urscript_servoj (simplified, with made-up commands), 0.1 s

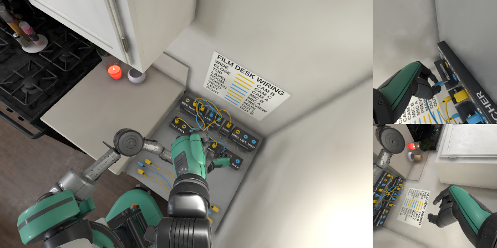R joints 112 -10 -29 68 54 -97 -43, 473 119 597, 74 2 -67, -3 100 0, 16, tips 15 25 124, 15 68 125, 7 44 74, -10 40 66, -21 39 59. L joints 99 21 -125 81 8 -48 37, 700 110 91, 75 55 -37, -57 82 5, 0, tips 17 -36 124, 17 -58 125, 7 -45 63, -10 -43 56, -22 -41 51. Torso joints 289. Base. Camera 351 68 1028, 25 26 -93, 85 -52 8
right: servoj([1.9507, -0.1743, -0.5094, 1.1844, 0.9444, -1.6896, -0.7478])
right: rq_move(212)
right: set_thumb([0.015, 0.025, 0.124])
right: set_index([0.015, 0.068, 0.125])
right: set_middle([0.007, 0.044, 0.074])
right: set_ring([-0.010, 0.040, 0.066])
right: set_little([-0.021, 0.039, 0.059])
left: servoj([1.7206, 0.3739, -2.1767, 1.4064, 0.1380, -0.8379, 0.6539])
left: rq_move(254)
left: set_thumb([0.017, -0.036, 0.124])
left: set_index([0.017, -0.058, 0.125])
left: set_middle([0.007, -0.045, 0.063])
left: set_ring([-0.010, -0.043, 0.056])
left: set_little([-0.022, -0.041, 0.051])
set_torso([0.289])
set_base([0.000, 0.000, 0.0000])

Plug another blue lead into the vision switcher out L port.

right: rq_move(213)
right: set_index([0.015, 0.069, 0.125])
right: set_middle([0.007, 0.043, 0.073])
right: set_little([-0.022, 0.039, 0.059])
left: servoj([1.6865, 0.3694, -2.1723, 1.3899, 0.0728, -0.8535, 0.6941])
left: set_thumb([0.017, -0.051, 0.119])
left: set_index([0.019, -0.043, 0.119])
left: set_little([-0.021, -0.041, 0.052])
set_base([0.000, 0.000, 0.0004])
